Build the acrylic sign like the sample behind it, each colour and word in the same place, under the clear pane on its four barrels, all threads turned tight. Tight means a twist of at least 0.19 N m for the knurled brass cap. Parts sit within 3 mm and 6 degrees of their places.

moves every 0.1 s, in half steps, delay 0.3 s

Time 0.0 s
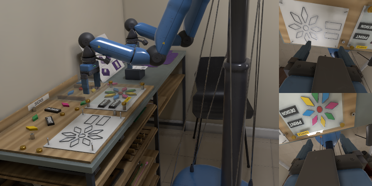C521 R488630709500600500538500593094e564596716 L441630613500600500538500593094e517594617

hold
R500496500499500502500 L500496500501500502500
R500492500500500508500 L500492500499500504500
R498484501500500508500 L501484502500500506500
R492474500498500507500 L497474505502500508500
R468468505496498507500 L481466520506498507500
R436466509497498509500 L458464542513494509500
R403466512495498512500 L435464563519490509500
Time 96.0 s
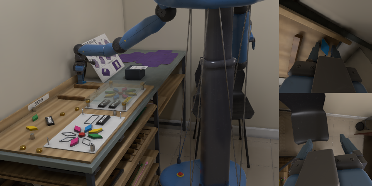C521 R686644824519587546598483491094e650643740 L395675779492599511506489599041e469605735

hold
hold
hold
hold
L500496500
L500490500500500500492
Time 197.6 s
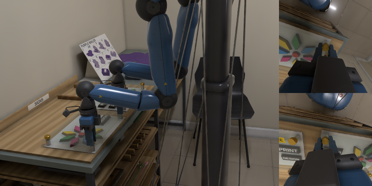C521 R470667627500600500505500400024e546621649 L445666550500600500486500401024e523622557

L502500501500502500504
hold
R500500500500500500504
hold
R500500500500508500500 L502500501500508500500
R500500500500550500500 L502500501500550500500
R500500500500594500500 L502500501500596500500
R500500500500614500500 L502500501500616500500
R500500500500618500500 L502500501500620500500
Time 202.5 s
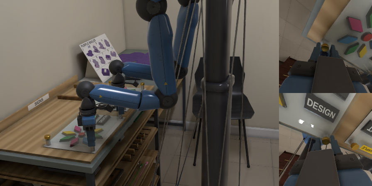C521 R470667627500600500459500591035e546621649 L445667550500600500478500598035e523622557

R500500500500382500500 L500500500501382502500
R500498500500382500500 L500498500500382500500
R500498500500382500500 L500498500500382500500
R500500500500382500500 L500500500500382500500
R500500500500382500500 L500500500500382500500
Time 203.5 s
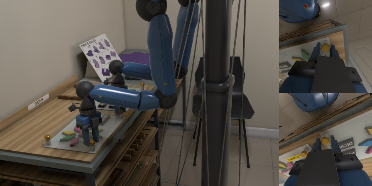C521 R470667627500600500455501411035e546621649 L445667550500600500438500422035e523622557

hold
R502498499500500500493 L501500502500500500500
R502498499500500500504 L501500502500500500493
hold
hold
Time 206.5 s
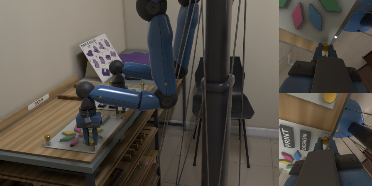C521 R471667627500600500600500503024e546621649 L445667550500600500599500484024e523622557

R500498500500602500500 L501500504502602499500
R500498500500520500500 L501500504500518500500
R501500502500430500500 L500498500500430500500
R501500502500390500500 L501498498500390500500
R502500499500382500500 L500500500500382500500
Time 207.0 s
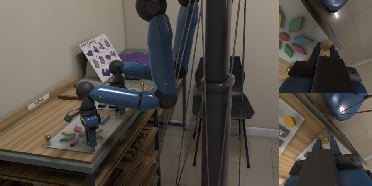C521 R470667627500600500559500419035e546621649 L445667550500600500542500409035e523622557

R502500499500382500500 L500500500500382500500
R500500500500382500500 L500500500500382500500
R500500500500382500500 L500500500500382500500
R500500500500382500500 L500500500500382500500
R500500500500382500500 L500498500500382500500
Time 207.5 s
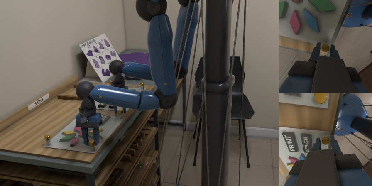C521 R471667627500600500600500509035e546621649 L445667550500600500599500489035e523622557

R500500500500382500500 L500500500500382500500
R500498500500382500500 L500500500500382500500
R500498500500382500500 L500500500500382500500
R500500500500382500500 L500498500500382500500
R500500500500382500500 L500498500500382500500
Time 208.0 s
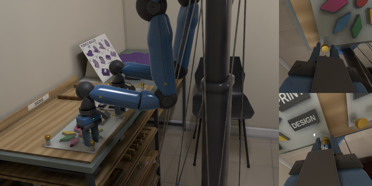C521 R470667627500600500535500594035e546621649 L445667550500600500553500585035e523622557

R500500500500382500500 L502500499500382500500
R500500500500382500500 L502500499500382500500
R500500500500382500500 L500500500500382500500
R500498500500382500500 L500500500500382500500
R500498500500382500500 L501500502500382500500
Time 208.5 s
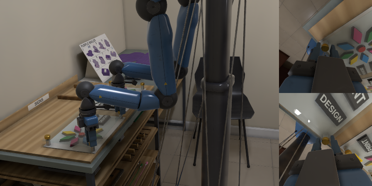C521 R470667627500600500431500572035e546621649 L445667550500600500447500585035e523622557

R500500500500382500500 L501500502500382500500
R502500499500382500500 L500498500500382500500
R502500499500382500500 L500498500500382500500
R500500500500382500500 L500500500498382501500
R500500500500382500484 L500500500498382501483
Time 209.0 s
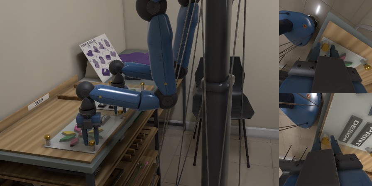C521 R470667627500600500405500470035e546621649 L445667550500600500401500489035e523622557

R500500500500382500500 L500500500500382500500
R500500500500390500500 L500500500500390500500
R500498500498432501500 L500500500500432500500
hold
R500498500500496500500
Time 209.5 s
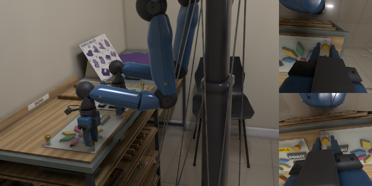C521 R470667627500600500485500401033e546621649 L445667550500600500466500406035e523622557

L502498501500500500500
R500498500500500500492 L502498501500500500492
hold
hold
R500498500500550500500 L502498501500550500500
R500498500500600500500 L502498501500600500500
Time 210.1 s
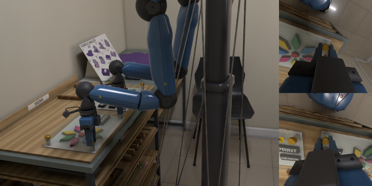C521 R470667627500600500506500400024e546621649 L445667550500600500486500401024e523622557

R500498500501618502500 L502498501500618500500
R500498500501618502500 L502498501500620500500
R500498500500618500500 L500498500500620500500
R500498500500618500500 L500498500500620500500
R500498500500618500500 L500498500500620500500
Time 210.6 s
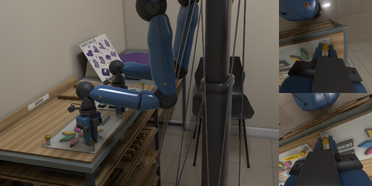C521 R470667627500600500439500421024e546621649 L445667550500600500426500433024e523622557

R500498500500618500500 L500498500500618500500
R500498500500618500500 L500498500500618500500
R500498500500618500500 L500498500500618500500
R499498498500618500500 L498498501500620500500
R499498498500618500500 L498498501500620500500
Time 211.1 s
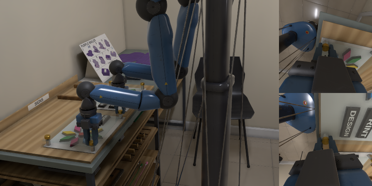C521 R471667627500600500402500520024e546621649 L445667550500600500408500538024e524622557

R499498498500618500500 L498498501500618500500
R499498498500618500500 L498498501500618500500
R500498500500618500500 L498498501500618500500
R500498500500618500500 L499498502500618500500
R500498500500618500500 L499498502500618500500
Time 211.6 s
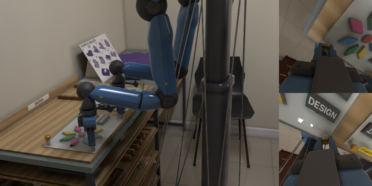C521 R471667627500600500475500597024e546621649 L445667550500600500495500600024e524622557

R500498500500618500500 L499498502500618500500
R500498500500618500500 L499498502500618500500
R500498500500620500500 L499498502500620500500
R500498500500620500500 L499498504500620500500
R500498500500618500500 L499498504500618500500
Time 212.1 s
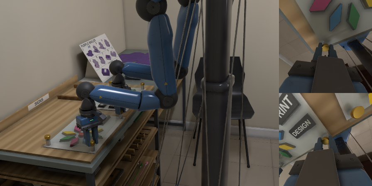C521 R471667627500600500576500565024e547622649 L445667550500600500587500549024e524622557

R500498500500618500500 L499498504502618499500
R500498500500618500511 L501498504502618499511
R500498500500618500500 L501498504500618500500
R500498500500602500500 L501498504500602500500
R500498500500518500500 L501498502500520500500
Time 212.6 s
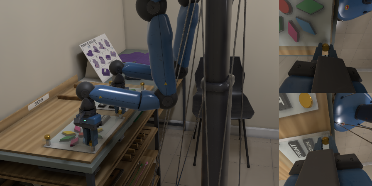C521 R471667627500600500591500459024e546621649 L445667550500600500581500442024e523622557

R500498500500430500500 L502498499502430499500
R500500500500390500500 L502500499502390499500
R500500500500382500500 L500500500500382500500
R502500499500382500500 L500500500500382500500
R502500501500382500500 L500500500500382500500
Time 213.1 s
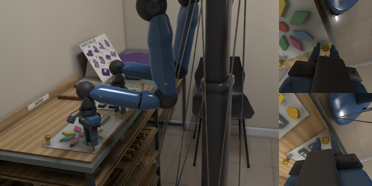C521 R470667627500600500583500444035e546621649 L445667550500600500571500429035e523622557

R501498502500382500500 L500500500500382500500
R500498500500382500500 L500498500500382500500
R500500500500382500500 L500498500500382500500
R500500500500382500500 L500500500500382500500
R500500500500382500500 L500500500500382500500
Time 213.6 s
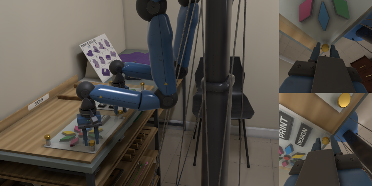C521 R470667627500600500586500551035e546621649 L445667550500600500594500533035e523622557

R500500500500382500500 L500500500502382499500
R500500500500382500500 L500500500502382499500
R500498500500382500500 L500498500500382500500
R500498500500382500500 L500498500500382500500
R500500500500382500500 L500500500500382500500
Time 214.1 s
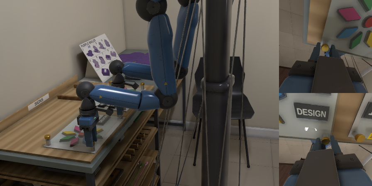C521 R470667627500600500492500600035e546621649 L445667550500600500511500599035e523622557

R500500500500382500500 L502500499500382500500
R500500500501382502500 L500500500500382500500
R500500500501382502500 L500500500500382500500
R502500499500382500500 L500498500500382500500
R500498500500382500500 L500498500500382500500
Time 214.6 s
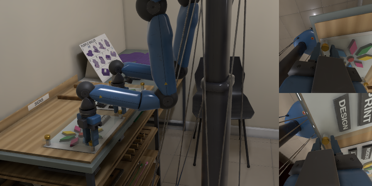C521 R470667627500600500407500536035e546621649 L445667550500600500415500553035e524622557

R500498500500382500500 L500500500500382500500
R500500500500384500500 L500500500500384500500
R500500500500382500483 L500500500500382500483
R500500500500382500500 L502500499500382500500
R500500500500390500500 L502500499500390500500
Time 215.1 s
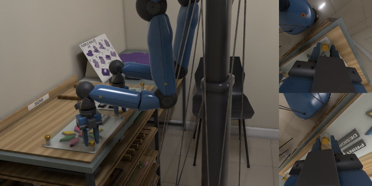C521 R470667627500600500427500431035e546621649 L445667550500600500415500447035e523622557

R500500500500432500500 L501498502500432500500
R500498500500476500500 L501498502500476500500
hold
hold
L501498502500502500493
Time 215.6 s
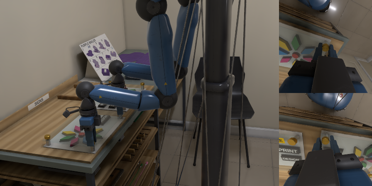C521 R470667627500600500505500400025e546621649 L445667550500600500485500401024e523622557

R502498499498500501492 L501498502500502500504
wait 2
R502498499500548500500 L501498502500548500500
R502498499500594500500 L501498502500594500500
R502498499500610500500 L501498502500610500500
R502498499500612500500 L501498502500614500500
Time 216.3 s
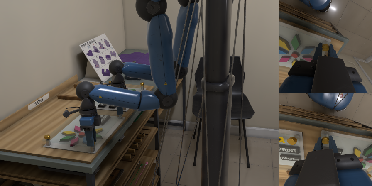C521 R470667627500600500505500400024e546621649 L445667550500600500486500401024e523622557

R502498499500612500500 L501498502500614500500
R501498498500612500500 L501498502500614500500
R501498498500612500500 L501498502502614499500
R499498498500612500500 L499498502502614499500
R499498498500612500500 L499498502502612499500
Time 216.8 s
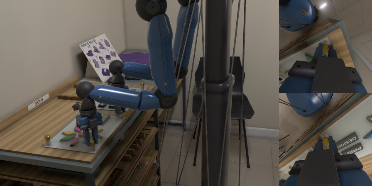C521 R470667627500600500420500440024e546621649 L445667550500600499410500456024e523622557

R499498498500612500500 L501498502500614500500
R499498498500612500500 L501498502500614500500
R499498498500612500500 L501498502502614499500
R499498498500612500500 L501498502502614499500
R499498498500612500500 L501498502500614500500
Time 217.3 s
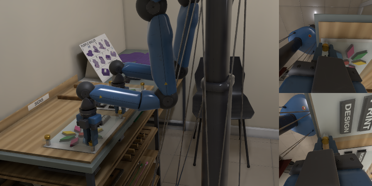C521 R471667627500600500408500539024e546621649 L445667550500600499417500556024e524622557

R498498499501612502500 L501498502500612500500
R498498499501614502500 L501498502500612500500
R500498500500614500500 L501498502500614500500
R502498499498612501500 L501498502500614500500
R502498499498614501500 L501498502500614500500
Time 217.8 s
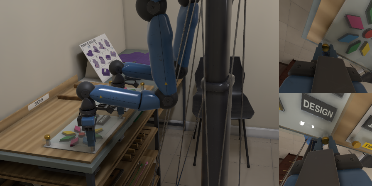C521 R470667627500600500488500599024e546621649 L445667550500600500508500600024e524622557

R499498498500614500500 L501498502500614500500
R500498500500612500500 L501498502500614500490
R500498500500612500500 L500498500500614500500
R500500500500612500500 L500498500500614500500
R500500500500612500500 L500500500500612500500
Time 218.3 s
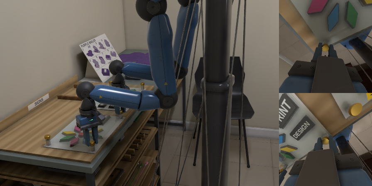C521 R471667627500600500581500559025e546621649 L445667550500600500590500543025e524622557

R500500500500614500500 L500500500500612500500
R500500500500604500500 L500500500500604500500
R500500500500566500500 L498500501500566500500
R500500500500524500500 L498500501500526500500
hold
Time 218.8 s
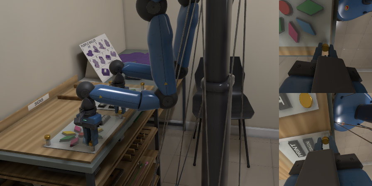C521 R470667627500600500591500459025e546621649 L445667550500600500582500442024e523622557

hold
R500500500500502500504 L500500500500520500500
L500500500500536500500
L501500502500528500500
hold
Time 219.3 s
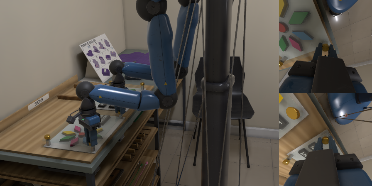C521 R470667627499600500576500435023e546621649 L445667550501600500562500421024e523622557

hold
L498498501501498502504
hold
hold
L498500501500518500500
L498500501500534500500
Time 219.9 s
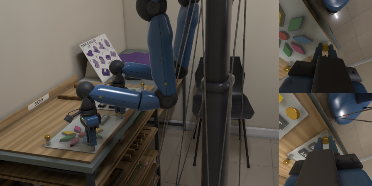C521 R470667627499600500576500435024e546621649 L445667550500600500546499411024e523622557

L501498502500526500500
hold
hold
R500500500500500500511 L501498502502502499511
hold
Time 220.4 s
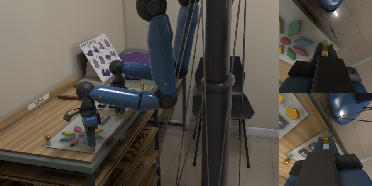C521 R470667627499600500576500435024e546621649 L445667550500600499532499405024e523622557

L501500502500502500500
hold
hold
hold
hold
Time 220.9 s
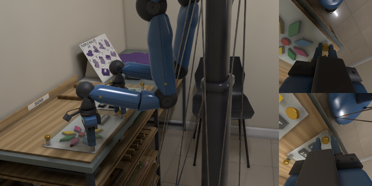C521 R470667627500600500576500435035e546621649 L445667550500600500531500405024e523622557

hold
L500498500
hold
hold
hold
L500500500
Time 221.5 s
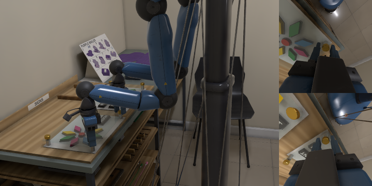C521 R470667627500600500576500435035e546621649 L445667550500600500530500405035e523622557

R501498502500492500500
R501498502500450500500
R500500500500406500500
R500500500500388500500
R500500500500384500500
R500500500500382500500
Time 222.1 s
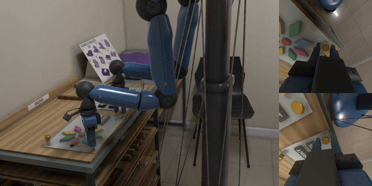C521 R470667627500600500590500457035e547621649 L445667550500600500530500405035e523622557

R500500500500382500500
R502498499500382500500
R502498499500382500500
R500500500500380500500
R500500500500382500500
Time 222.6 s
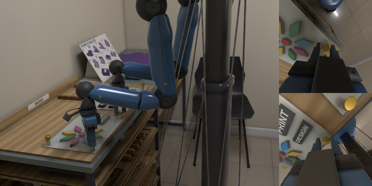C521 R470667627500600500579500561035e546621649 L445667550500600500530500405035e523622557

R500500500500382500500
R500500500500382500484
R500500500500382500500
R500500500500390500500
R500500500500432500500
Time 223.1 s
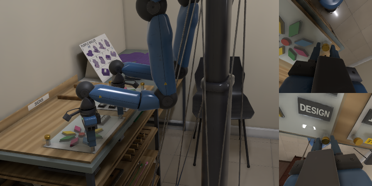C521 R471667627500600500479500598035e546621649 L445667550500600500530500405035e523622557

R500498500500476500500
hold
hold
R500498500500500500493
hold
